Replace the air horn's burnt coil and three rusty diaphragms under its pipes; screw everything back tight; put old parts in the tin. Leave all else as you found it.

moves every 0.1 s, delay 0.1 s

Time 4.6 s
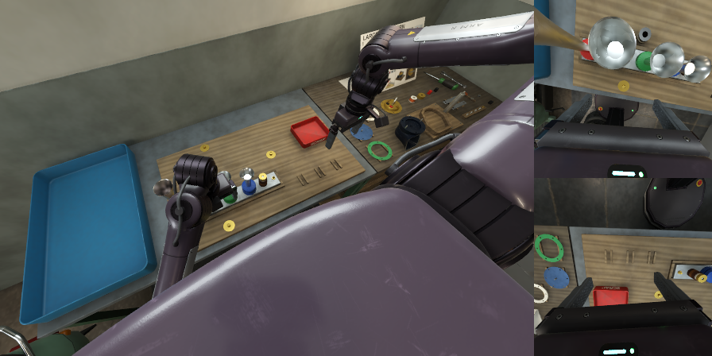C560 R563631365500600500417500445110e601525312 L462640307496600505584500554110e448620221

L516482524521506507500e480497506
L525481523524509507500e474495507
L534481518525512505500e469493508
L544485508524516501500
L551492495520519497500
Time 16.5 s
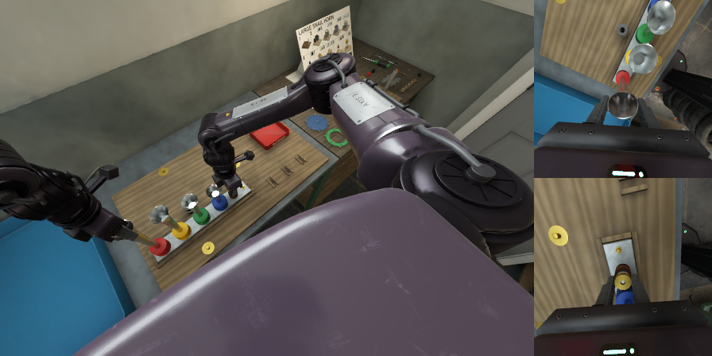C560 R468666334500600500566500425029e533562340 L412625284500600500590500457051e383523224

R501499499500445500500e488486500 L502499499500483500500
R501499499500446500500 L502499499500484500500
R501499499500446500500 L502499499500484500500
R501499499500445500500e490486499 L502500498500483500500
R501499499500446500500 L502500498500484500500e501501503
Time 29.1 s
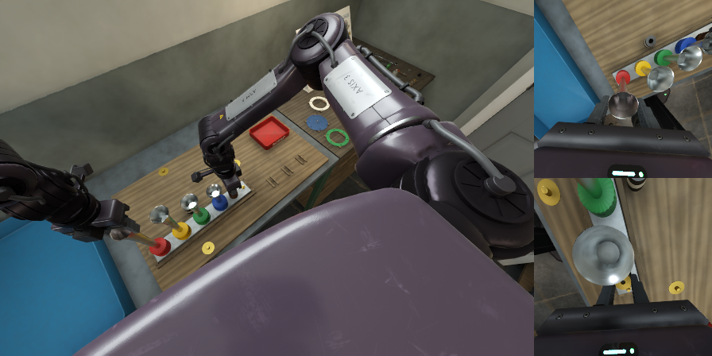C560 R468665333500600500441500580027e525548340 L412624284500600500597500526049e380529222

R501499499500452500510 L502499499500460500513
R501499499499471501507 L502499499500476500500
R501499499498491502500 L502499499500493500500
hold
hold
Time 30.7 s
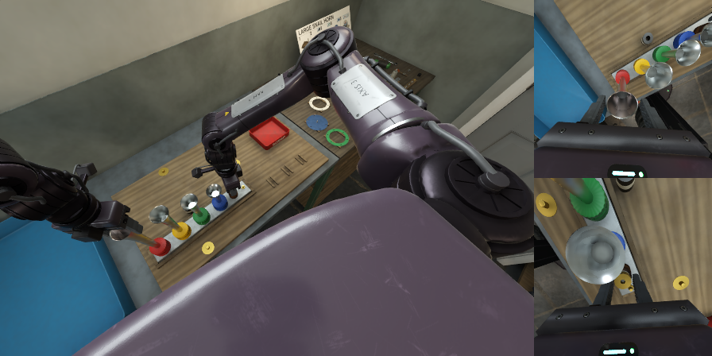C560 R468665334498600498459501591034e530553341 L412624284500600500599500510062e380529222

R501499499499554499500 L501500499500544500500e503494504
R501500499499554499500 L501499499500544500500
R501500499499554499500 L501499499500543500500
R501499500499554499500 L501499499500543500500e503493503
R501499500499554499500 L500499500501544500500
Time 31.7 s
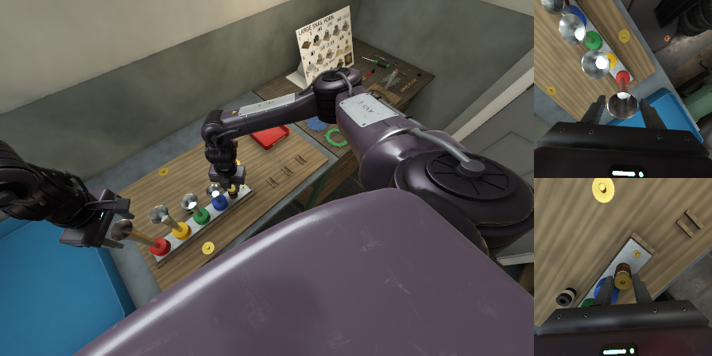C560 R468665334498600498598502480034e538569339 L412624284500600500489500401062e383521224

R500499499499554499500e500509497 L500499499500543500500
R500499499499554499500 L501499499501543500500
R501499499499554499500e498501499 L502499499501544500500e499504501
R501500499499554499500 L501499499500544500460
R500499499499554499500e497499500 L500500499500544500460
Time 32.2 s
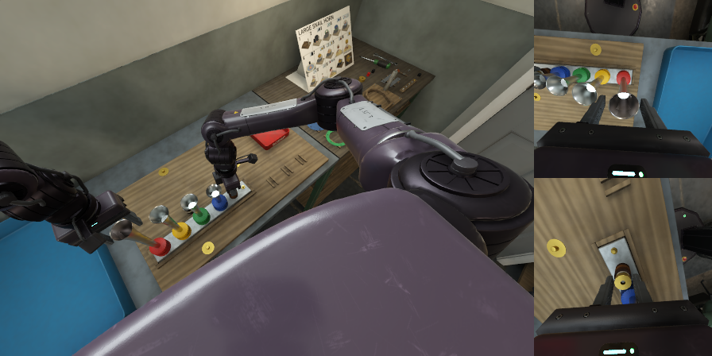C560 R468665334498600498532499405034e539573338 L412624284500600500419500442062e383522223

R501500499499550499466 L500499500500540500460
R501499499500530499500e494499500 L501499499500524500500
R501500499501505498500e490492502 L502499499500504500500
R500498499502478499500e488486504 L501499499500481500500
R501499499501458500500 L500500499500464500500
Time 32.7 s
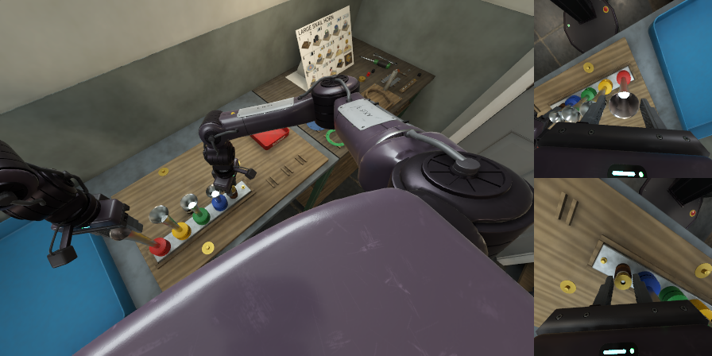C560 R467665334500600500482500402031e537572338 L412624284500600500402500479062e383520224

R501499499500449500500 L501500499500457500500
R501499499500448500500e492488502 L502499499500456501500
R501499499500448500500 L502499499500456501490
R501499500500447500500 L502499499500456500490
R501499500500447500500 L502499499500457500490
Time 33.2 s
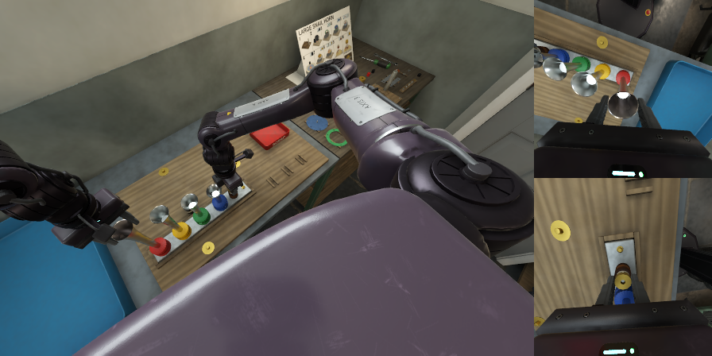C560 R468665333500600500571500430028e535565340 L412624284500600500449500414051e382525223

R501499500500448500500 L502499499500457500500e500504503
R501499500500448500500 L502499499500456500500
R501499500500448500500 L502499499500456500500
R501499500500448500500 L502499499500457500500
R501499500500448501500 L502499499500457500500e500504503
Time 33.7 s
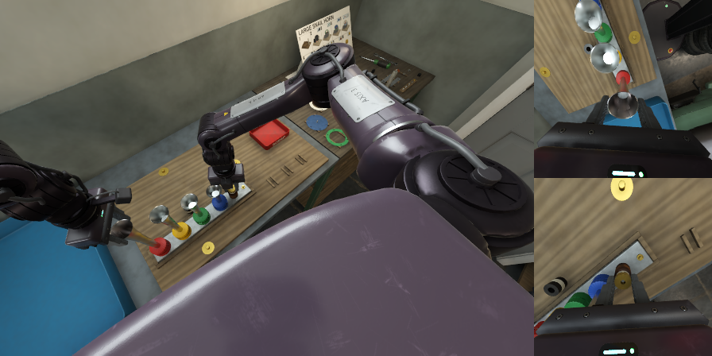C560 R468665333500600500599500513028e532559341 L412624284500600500523500403051e381528222

R501499500500448501500 L502499499500456500500
R501499500500447500500 L502499499500456500500
R501499500500447500500 L502499499500456500500e501498503
R501499500500448501500 L502499499500456500500e502493503
R501499499500448501500 L502499499500456500500
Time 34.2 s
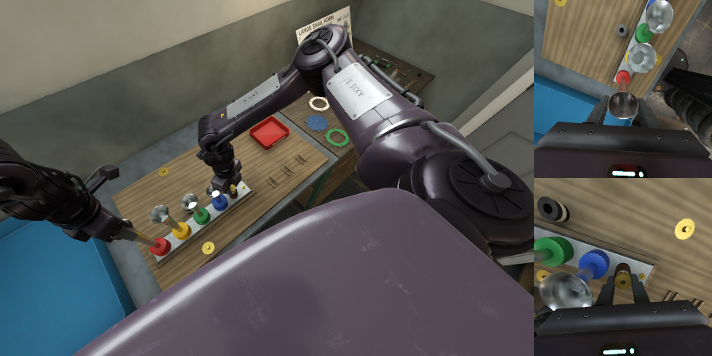C560 R468665334501600500532500595028e528552341 L412624284500600500591500460051e380530222

R501499499500448500500 L502499499500457500500
R501499499500448500500e495497499 L502499499500457499500e500505502
R501499499500448501500e501503501 L502499499500456500500
R501499499500448500500e499502500 L502499499500456500500e500502502
R501499499500451500510e499503500 L502499499500459500511e500501502
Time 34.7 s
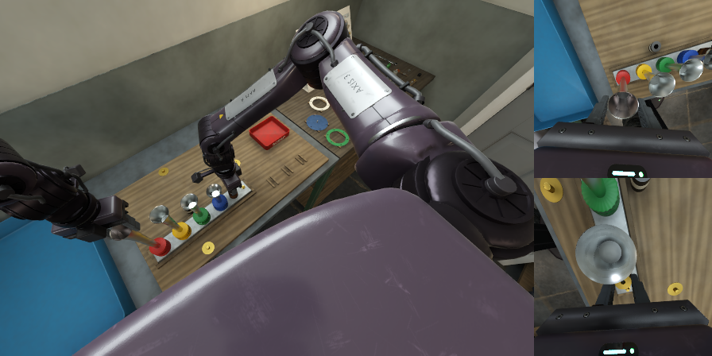C560 R468665333500600500446500584028e525547340 L412624284500600500594500533051e380530222

R501499499499471502506 L502499499500476500500e499506502
R501499499498492503500
hold
R501499499499500501500
hold
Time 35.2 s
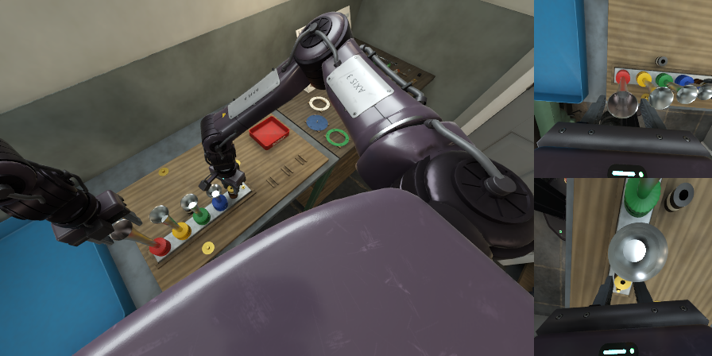C560 R468665333498600498414499552034e527548340 L412624284500600500575500566062e380532222

R501499500
hold
hold
hold
R501500499500523500500 L501499499500519500500
R501500499499547499500 L501499499500538500500
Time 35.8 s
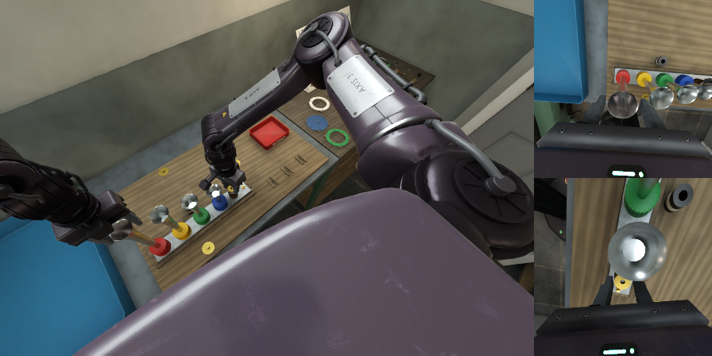C560 R468665334498600498414499551034e527547341 L412624284500600500575500566062e380532222

R501499499499554499500 L501499499500543500500e502494503
R501499500499554499500 L501499500500543500500
R501500500499554499500 L502499500500544500500
R501500499499554499500 L502499499500544500500e502494503
R501499499499554499500 L501499499500544500500
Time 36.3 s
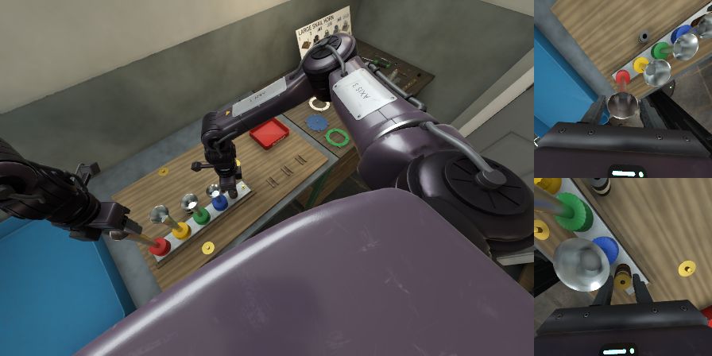C560 R468665334498600498485502599034e532556341 L412624284500600500600500501062e380530222

R501499499499554499500 L501500499500544500500
R501499499499554499500 L501499499500543500500e502494503
R501500499499554499500 L501499499500543500500
R501500500499554499500 L501499499500544500500
R501499500499554499500e502511498 L501500499500544500500e503493503
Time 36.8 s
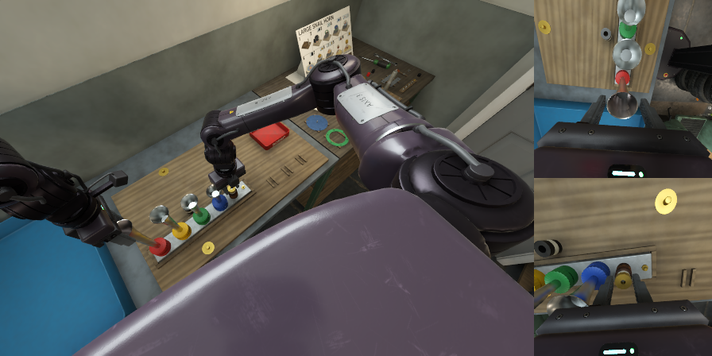C560 R468665333498600498578503563034e536564340 L412624284500600500568500426062e381527223

R501499499499554499500 L501500499500544500500
R501499499499554499500 L501499499500544500500
R501500499498554499500 L501499499501543500500e503493502
R501500499499554499500 L500499499501543500500
R501499499499554499500 L501499499500544500500
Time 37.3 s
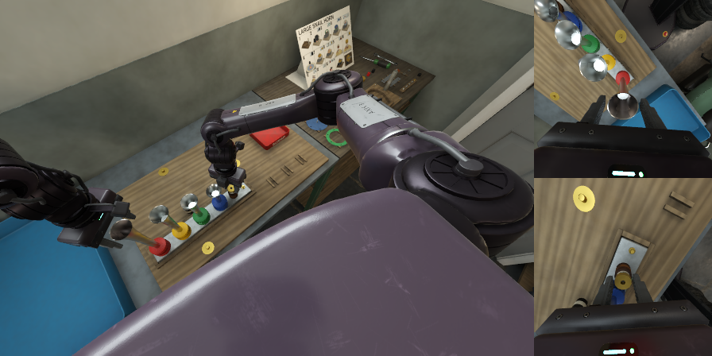C560 R468664334498600498594501465034e539570339 L412624284500600500489500401062e383523223

R501499499499554499500e498501499 L501499499500544500500
R501500499499554499500 L501499500500544500500e499503502
R500499499499554499500e496497501 L501500499500544500460
R501500499498555499500 L500500499500543500460
R500498500499551499466e497501499 L500499499500540500460
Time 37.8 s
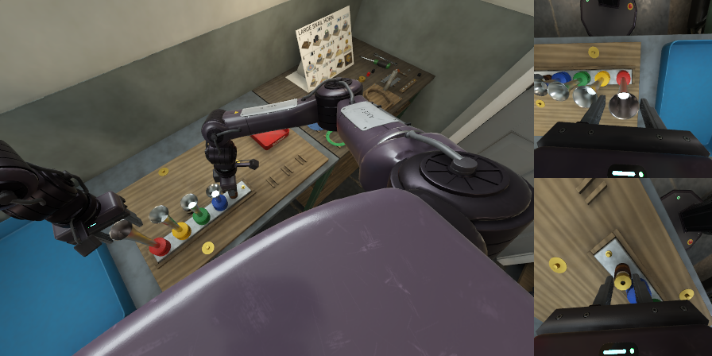C560 R468665333498600498506498400034e539572338 L412624284500600500414500449062e383522224

R502500499501530498500e493496501 L502499499500524500500e499502502
R500499499502505498500e488491502 L502499499500504500500
R500499499501478499500e489488503 L502499499500481500460
R501499500501457499500 L502499499500464500490
R502499499501449500500 L502499499500457500490
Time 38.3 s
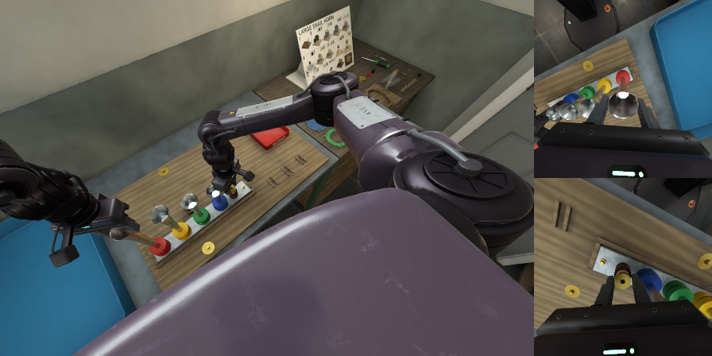C560 R468665334500600500466500406031e537569339 L412624284500600500402500479050e383522224

R502499499500448500500e493487503 L502499499500456500490e498506501
R502499500500448500500 L502499499500456500500
R502499500500447500500 L502499499500456500500
R502499500500447500500 L502499499500456500500
R502499500500448500500 L502499499500456500500e500504503
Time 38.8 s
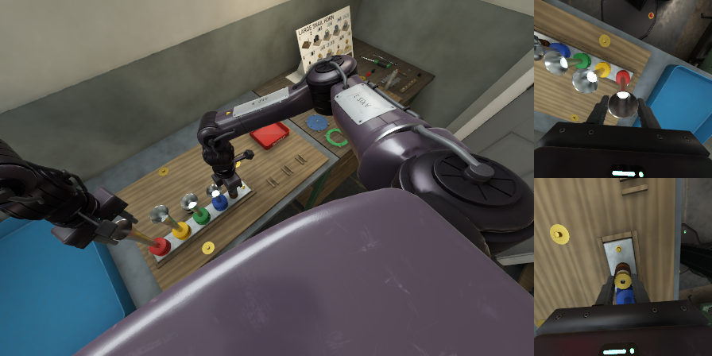C560 R468665333500600500567500426029e534563340 L412624284500600500456500410050e382526223

R502499500500448500500 L502499499500456500500
R501499500500448500500 L502499499500456500500
R501499500500448500500 L502499499500456500500
R501499500500448500500 L502499499500457500500e499504501
R501499500500447500500 L502499499500457500500
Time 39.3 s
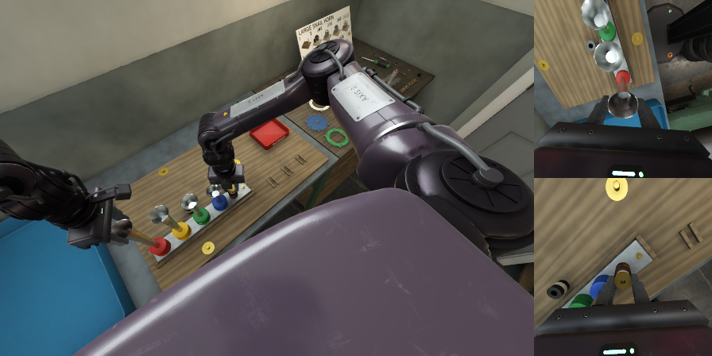C560 R468665333500600500600500507029e531556341 L412624284500600500531500405050e380529222

R501499500500447500500 L502499499500456500500e503496505
R500499500500448500500 L502499499500456500500
R500499500500448500500 L502499499500456500500e501500503
R500499500500448501500 L502499499500456500500
R500499500500448501500e494494498 L502499499500457500500e501500503
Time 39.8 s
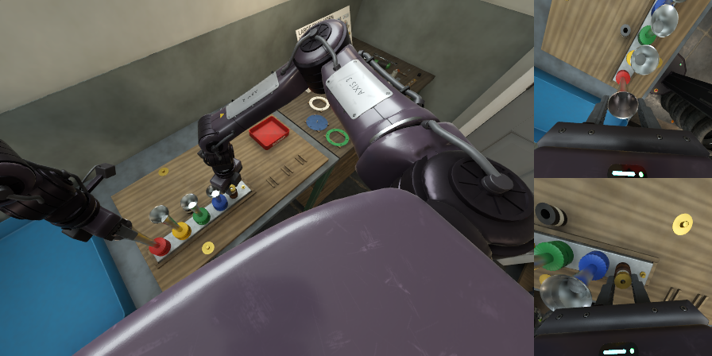C560 R468665333501600500538500592029e526549340 L412624284500600500595500468050e380529222

R500499500500447500500e497500499 L502499499500457500500e502496503
R500499499500447501500e499502500 L502499499500456500500
R500499499500448501500e499501500 L502499499500456500500
R500499499500452500510e497501500 L502499499500459500512
R500499499499471502505 L502499499500476500500
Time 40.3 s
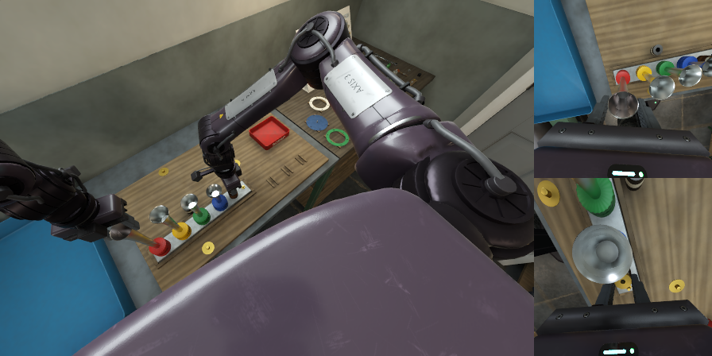C560 R468664334500600500442500582029e525547340 L412623284500600500587500549050e380529222

R500499499498491503500
R500499499498500502500
hold
R501499499
hold
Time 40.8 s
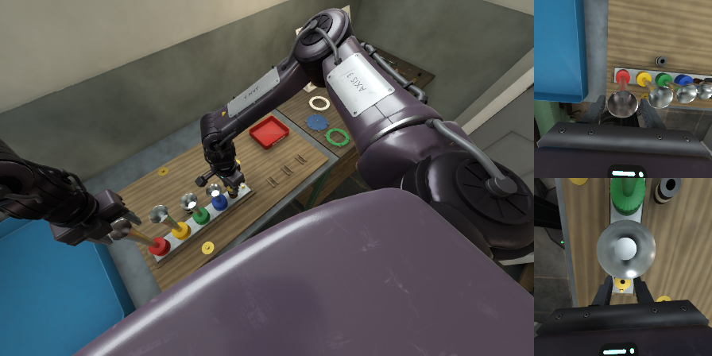C560 R467664334498600498424500565034e526546340 L412623284500600500575500566062e380530222

hold
hold
R502500499500523500500 L501500499500519500500
R502500499499546499500 L501500499500538500500e502494504
R501500499498553499500 L501499500500543500500
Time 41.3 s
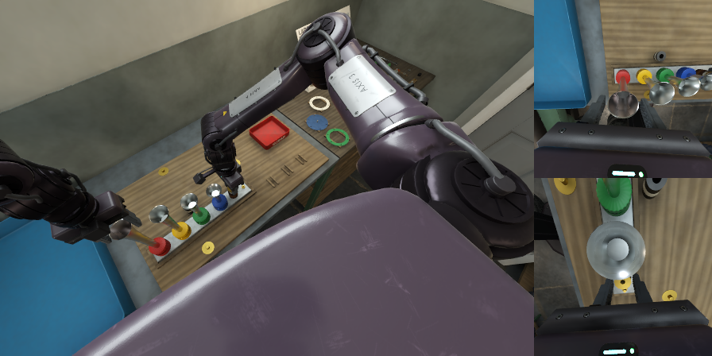C560 R468664334498600498434500575034e528548341 L412623284500600500583500556062e380530222

R501499500499554499500 L501499500500543500500
R501500500499554499500 L501499499500544500500
R501499499499554499500 L501499499500544500500e503493504
R501499499499554499500 L501499499500544500500
R501499499499554499500 L501499499501543500500
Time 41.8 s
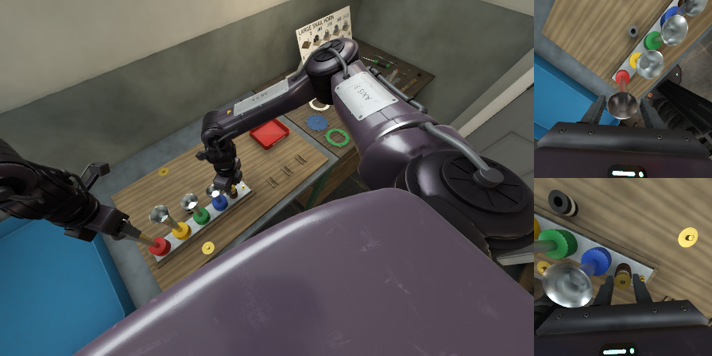C560 R468664334498600498541503591034e533557341 L412624284500600499595500468062e381527223

R501500499499554499500 L501500499501543500500e503493503
R501500499499554499500 L501499499500544500500
R501500499499554499500e501511498 L501499499500544500500
R501500499498554499500 L501499499500543500500
R501499500498554499500 L501499499500544500500e504493505
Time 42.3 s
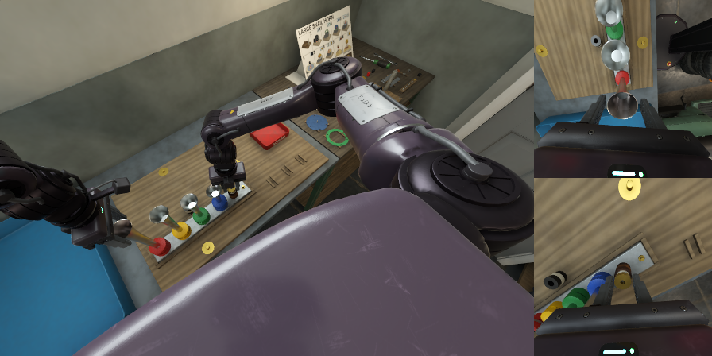C560 R468664333497600498598503521034e536564340 L412624284500600500547500411062e382523223

R501499499499554498500 L501499500500544500500
R501499499499554498500 L501499499501543500500e500501501
R501499499499554499500 L501500499501543500500
R501499499499554499500 L501500499500544500500
R500500499499554499500e499505498 L501499499500544500500
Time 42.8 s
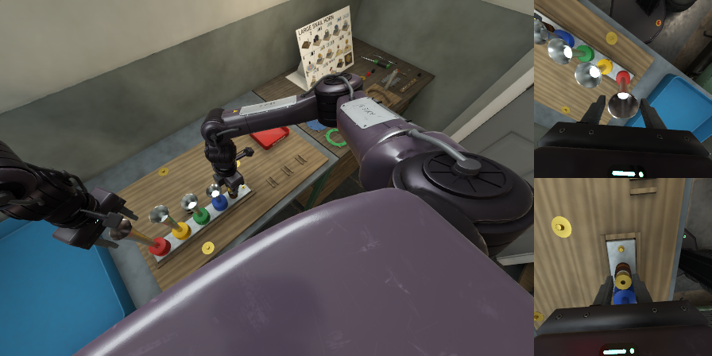C560 R468664334498600498559500419034e539571339 L412624284500600500457500410062e383521223

R501500499499554499500e497500500 L501499499500544500500e498505501
R501499500499554499500e497500500 L501499499500544500460
R500499499499554499500e497499500 L500500499500543500460
R500499499499551499466e496496501 L500499499501540500460
R501499499500530498500 L501499499501524500500
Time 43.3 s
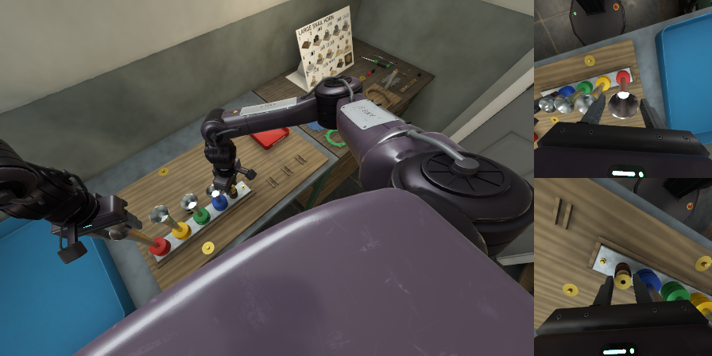C560 R468664334498600498461497408034e539572338 L412624284500600500404500471062e383521224

R501499499502505498500e490494501 L501499499500504500460
R501499499502478499500e490487503 L502499499500481500490
R501499499501457500500 L502499499500464500490
R501499499500449500500 L502499499500457500490
R502499499500448500500e492487502 L502499499500456500500
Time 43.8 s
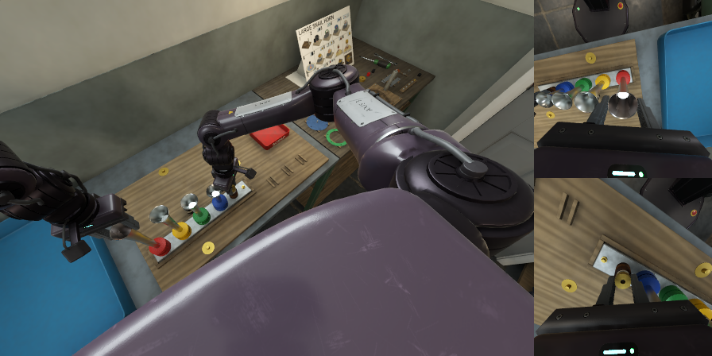C560 R468664334500600500487500401027e536567339 L412624284500600500414500450049e383521223

R502499499500448500500 L502499499500456500500
R502499500500448500500 L502499499500456500500
R502499500500448500500 L502499499500457500500
R501499500500448500500 L502499499500457500500e500504503
R501499500500447500500 L501499499499456500500
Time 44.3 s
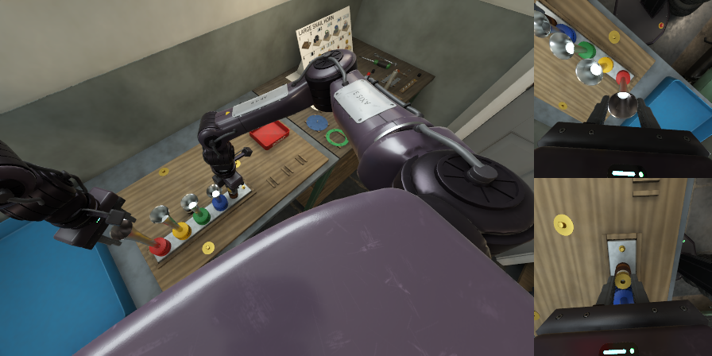C560 R468664333500600500577500436027e534561341 L412624284500600500480500402049e381526222

R501499500500447500500 L502499499499456500500
R501499500501448500500 L502499499500456500500
R501499500500448500500 L502499499499456500500e500505504
R501499500500448500500 L502499499499456500500
R501499500501448501500 L502499499500457500500
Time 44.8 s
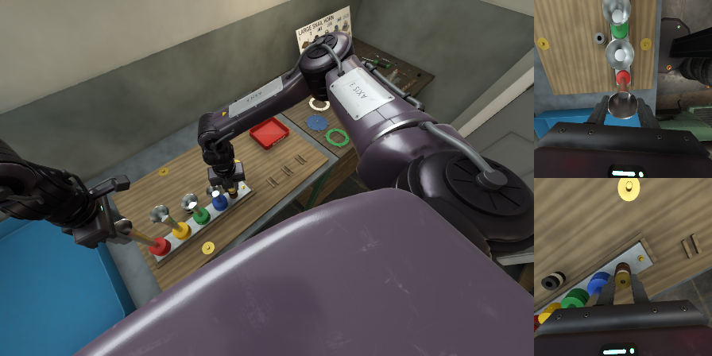C560 R468664334500600499595500531027e530554341 L412623284500600500560501420049e381529222

R501499500500448501500e488485498 L502499499500457500500e501496502
R501499500500448500500 L502499499500456500500e503492504
R501499500500447500500e490490498 L502499499500456500500
R501499500500447500500e496499500 L502499499500456500500
R500499500500448500500e500503500 L502499499500456499500e500502502
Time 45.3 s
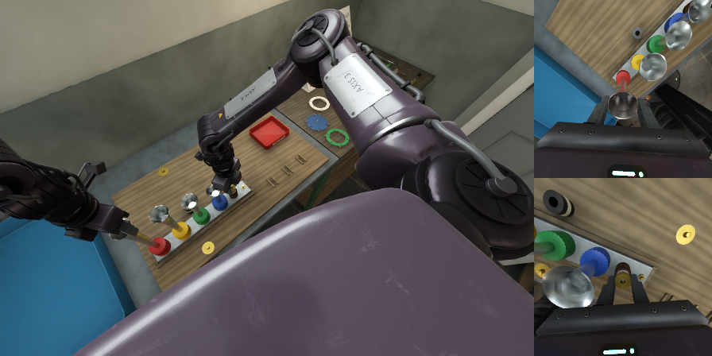C560 R468664334500600500534500594027e525546340 L412623284500600500599501484049e381528222

R500499499500448501500e498501499 L502499499500456499500
R500499499500448501500e498500500 L502499499500457500500
R500499499500451500500 L502498499500460499500
R501496499500470500500e496497498 L502495499500475499500
R501494499500490500500 L501492499500491499500
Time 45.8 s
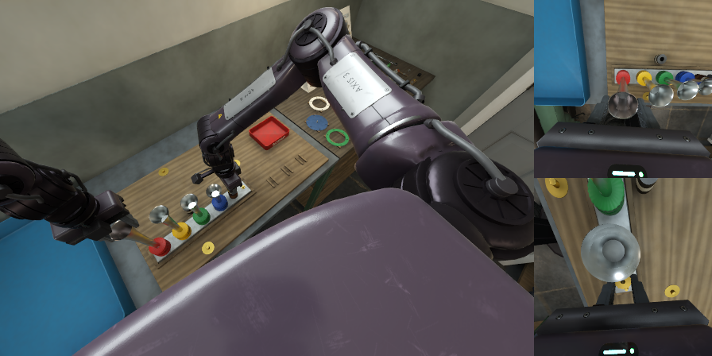C560 R468664334500600500436500577027e524546340 L412623284500600500576500565049e380531222

R501495499 L501493499
hold
hold
L501498500
R501498500 L501497500e502495503
R502490500 L499491501e504488503
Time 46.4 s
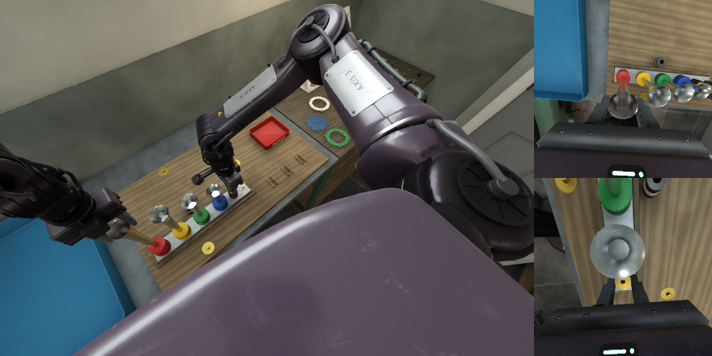C560 R468663334500600500434500575027e525545340 L412621284501600500574500567049e380530221

R504483503 L497486504e505484503
R512488516e515498504 L492487510e505488506
R521499530e522507505 L488493514
R526511540e522510505 L490496514
R528519542e520518503 L494498510e501499506
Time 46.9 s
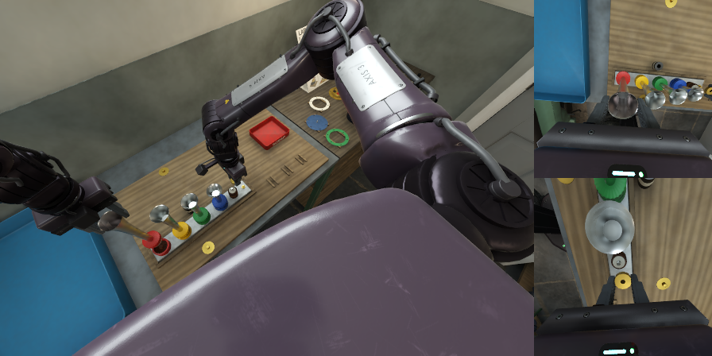C560 R472658341500600500434500575027e532543342 L408616288501600500574500567049e382524223

R527524539e514521502 L497499505
R523527532 L499499501
R513527518
R505526505 L500498498
R501523499
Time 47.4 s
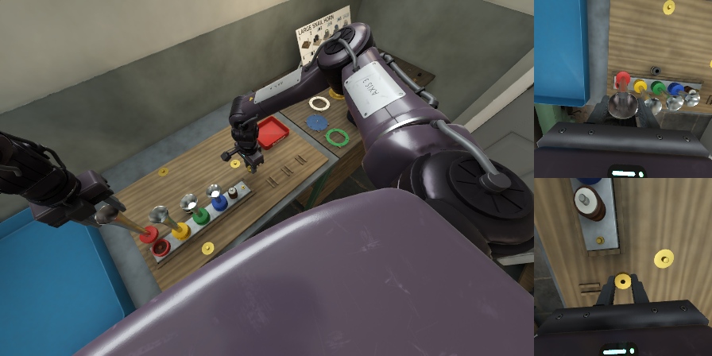C560 R484672359500600500434500575027e538553342 L405616291500600500574500567049e382524224

R500519499
R500511499
hold
R501499499
hold
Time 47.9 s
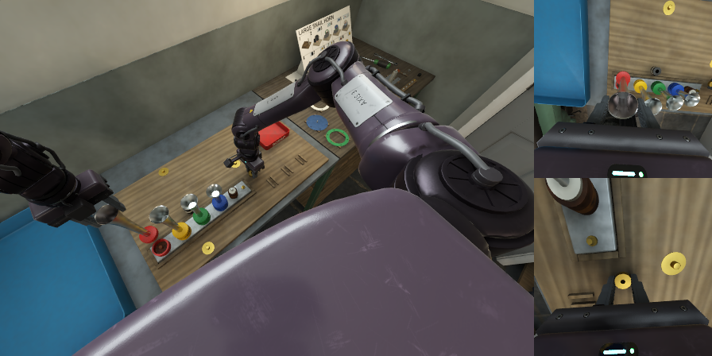C560 R484681360500600500434500575027e535559341 L405616291500600500574500567049e382524224

R501499499500500500513
hold
hold
hold
hold
hold
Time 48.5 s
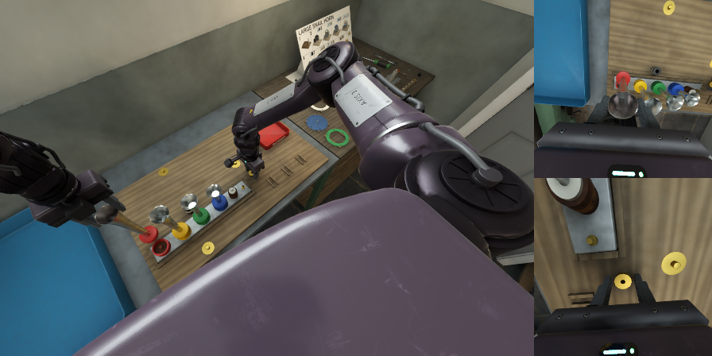C560 R485681360500600500434500575040e535559341 L405616291500600500574500567049e382524224

R500497499500500500491 L499499500
R500488499 L490496506
R500478498499500501500 L479493514
R498468494497500503500 L471490521
R495462488495500506500 L467489524
R490461480493500508500 L471490521e508496518
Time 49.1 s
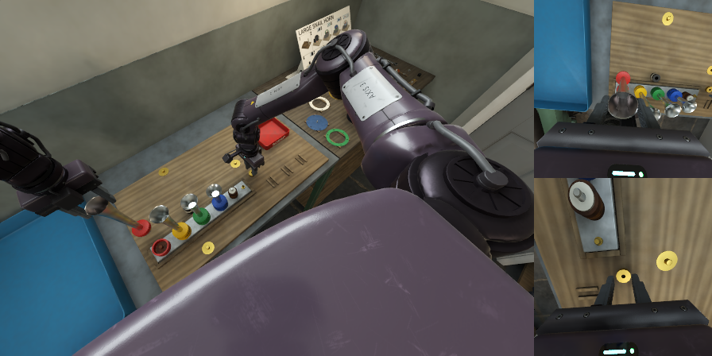C560 R484672359498600498434500575031e540553342 L397614297501600500574500567049e383524227

R486463473492500508500 L478493515e508496516
R484464470493500508500 L489495508
R483465468493500508500 L497497501
R483466468492500508500
R482471469492500508500
